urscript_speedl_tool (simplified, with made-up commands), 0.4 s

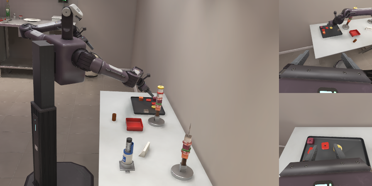R 173 846 2158, 67 69 25, 29 7 -96, 55. L -349 577 2314, 73 67 -15, -21 0 -98, 110. Base. Camera 950, 4 37 93, 100 -10 0

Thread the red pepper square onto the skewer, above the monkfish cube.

right: speedl(in_tool([-0.005, -0.027, 0.062, -0.09, 0.02, -0.10]), a=5)
right: rq_move(128)
left: speedl(in_tool([0.000, 0.001, 0.000, 0.00, 0.00, 0.00]), a=5)
left: rq_move(0)
set_base([0.000, 0.000, 0.000])
